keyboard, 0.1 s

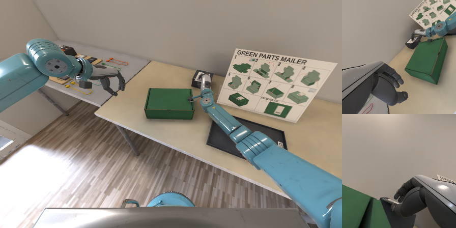R 182 434 614, -9 52 85, 27 -81 52, 13, tips 15 34 124, 21 61 125, 4 62 125. L -227 322 384, 5 100 8, -49 9 -87, 21, tips 15 -28 124, 21 -64 125, 4 -65 125. Base. Head 0 52. Camera 1319, 0 78 62, 100 0 0

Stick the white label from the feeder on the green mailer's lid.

R> x6
